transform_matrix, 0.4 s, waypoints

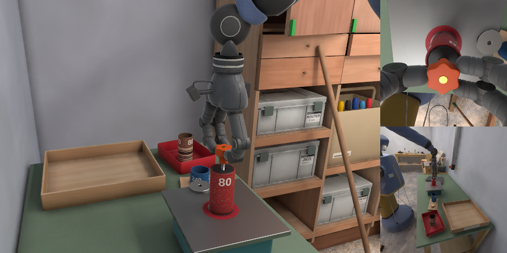R 700 0 1043, -1 0 -100, 41 -91 0, 26, tips 0 -26 158, 15 23 160, -15 22 160. Camera 727 656 1338, 7 -94 -34, -100 -8 2
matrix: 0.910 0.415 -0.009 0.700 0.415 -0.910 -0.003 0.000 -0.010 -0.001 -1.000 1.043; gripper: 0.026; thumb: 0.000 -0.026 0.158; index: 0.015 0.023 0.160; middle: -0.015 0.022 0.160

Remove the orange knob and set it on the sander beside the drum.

matrix: 0.411 0.912 -0.002 0.698 0.912 -0.411 -0.004 0.000 -0.004 -0.001 -1.000 1.044; gripper: 0.011; thumb: 0.000 -0.019 0.155; index: 0.015 0.014 0.156; middle: -0.015 0.015 0.157
